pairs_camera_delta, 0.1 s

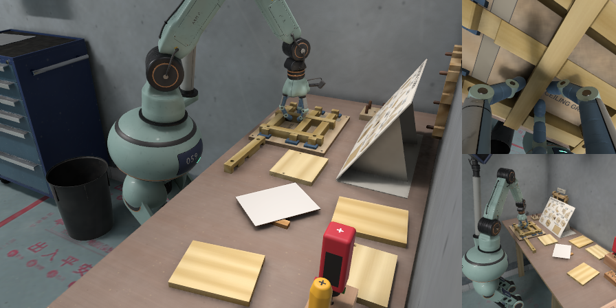R 238 -138 1436, 8 86 50, -49 48 -73, 32, tips 0 -31 147, 16 11 144, -18 12 145. Base. Camera 620, -2 -87 -48

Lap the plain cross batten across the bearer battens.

position x=+0 y=-17 z=-9 rotation rx=+0.2 ry=-0.1 rz=+0.0 grip=+5 thumb thumb_x=+0 thumb_y=+0 thumb_z=+0 index index_x=+4 index_y=+2 index_z=+1 middle middle_x=-4 middle_y=+2 middle_z=+1
